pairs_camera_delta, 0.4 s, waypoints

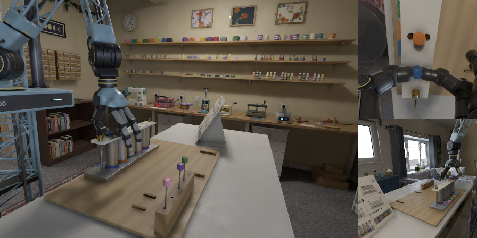R -246 61 693, -2 97 23, 93 10 -34, 7, tips 0 -17 156, 30 94 176, 0 14 158, -30 95 176. Base. Camera 369, 5 -98 -21

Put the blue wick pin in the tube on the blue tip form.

position x=+0 y=-1 z=+0 rotation rx=+0.0 ry=+0.0 rz=+0.0 grip=+2 thumb thumb_x=+0 thumb_y=-1 thumb_z=-1 index index_x=+0 index_y=+1 index_z=+0 middle middle_x=+0 middle_y=+0 middle_z=-1 ring ring_x=+0 ring_y=+0 ring_z=+0 | base forward=+0 left=+0 turn_left=+0.0
